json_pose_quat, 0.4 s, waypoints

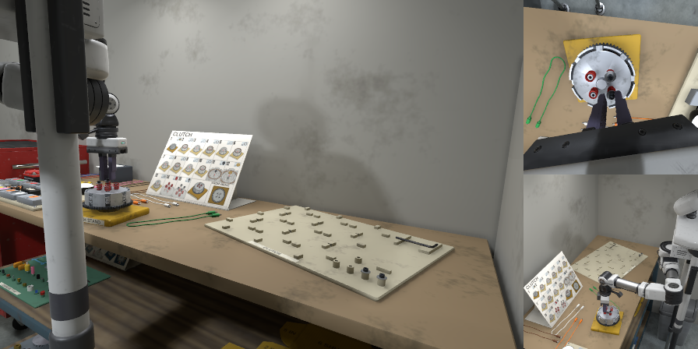R 553 279 126, 1 -1 -100, -23 97 -1, 16. Base. Camera -174 -592 299, 90 42 -14, 43 -90 4
{"arm": {"position": [0.553, 0.279, 0.126], "rotation": [0.006, -0.114, 0.993, -0.005], "gripper": 0.016}, "base": [0.000, 0.000, 0.000]}

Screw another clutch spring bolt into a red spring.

{"arm": {"position": [0.554, 0.278, 0.125], "rotation": [0.004, -0.531, 0.848, -0.003]}, "base": [-0.001, 0.000, 0.000]}
